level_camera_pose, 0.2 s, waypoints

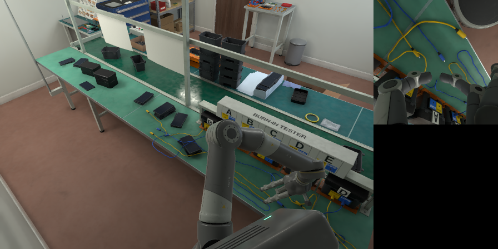R 467 1014 599, 1 98 20, -100 3 -9, 16, tips 0 -20 157, 30 124 157, 0 18 160, -30 125 157. Base. Camera 1868, -2 68 74, 100 3 0
R617753400501598520400503491016t500500500i500500500m500500500r500500500 B500500500

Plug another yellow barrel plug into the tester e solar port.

R614754393493598520407500464016t500500501m500500499
